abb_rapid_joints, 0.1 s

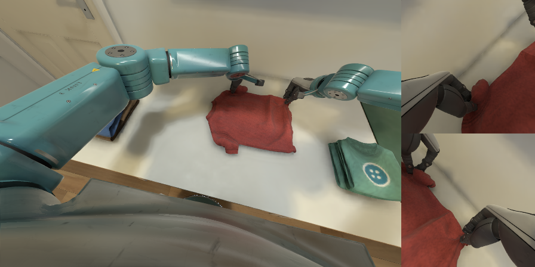R joints 109 49 -118 96 54 -39 61, 630 -258 27, 5 1 -100, 99 14 5, 0, tips 15 41 125, 21 51 125, 4 48 126. L joints 92 2 -92 65 45 -66 70, 652 -34 22, 2 0 -100, -100 7 -2, 0, tips 16 -37 125, 22 -52 126, 7 -51 125. Torso joints 199. Base. Head 12 62. Camera 178 14 452, 46 10 -88, 21 -98 0
T_ROB_R: MoveAbsJ [109.3,49.0,-117.8,95.9,53.8,-39.3,61.5], vmax, fine, tool0;
T_ROB_R: g_MoveTo 0.0;
T_ROB_R: Set_thumb [15.4,40.7,124.9];
T_ROB_R: Set_index [21.4,50.8,125.4];
T_ROB_R: Set_middle [3.6,47.8,126.1];
T_ROB_L: MoveAbsJ [91.6,2.2,-92.3,65.3,44.5,-66.0,70.1], vmax, fine, tool0;
T_ROB_L: g_MoveTo 0.0;
T_ROB_L: Set_thumb [16.1,-36.9,124.6];
T_ROB_L: Set_index [21.9,-52.0,126.2];
T_ROB_L: Set_middle [6.5,-50.9,125.1];
Set_torso [199.1];
Set_base [0.0,0.0,0.0];
Set_head [12.0,62.0];

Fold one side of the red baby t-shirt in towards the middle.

T_ROB_R: MoveAbsJ [110.3,50.0,-118.6,97.8,51.1,-39.0,64.2], vmax, fine, tool0;
T_ROB_R: Set_thumb [19.5,75.8,106.5];
T_ROB_R: Set_index [18.7,28.7,113.8];
T_ROB_R: Set_middle [5.6,35.6,119.1];
T_ROB_L: MoveAbsJ [92.2,3.3,-92.3,68.6,42.9,-67.2,72.3], vmax, fine, tool0;
T_ROB_L: Set_thumb [19.3,-71.4,107.0];
T_ROB_L: Set_index [18.1,-26.4,113.0];
T_ROB_L: Set_middle [5.1,-40.0,118.6];
Set_base [0.0,-0.1,0.0];
